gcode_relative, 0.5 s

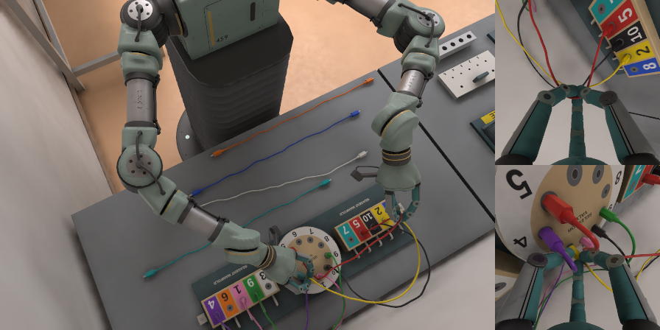R 745 -139 898, 55 49 -67, 52 43 74, 8, tips 0 -14 146, 8 7 143, -9 7 143. L 729 113 1021, 71 -14 -69, -67 14 -73, 0, tips 0 5 147, 5 -3 146, -5 -3 147. Base. Camera 716 -299 1868, -30 17 -94, 48 88 0

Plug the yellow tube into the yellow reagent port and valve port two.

T1 G91 G1 X-2.2 Y-2.0 Z-8.8 A0.0 B0.0 C0.0 S0.0
T1 M100 (index) 0.1 -0.9 -0.3
T1 M100 (middle) -0.6 -2.0 -0.2
T2 G91 G1 X20.5 Y-41.2 Z-11.8 A-0.2 B0.0 C0.0 S53.1
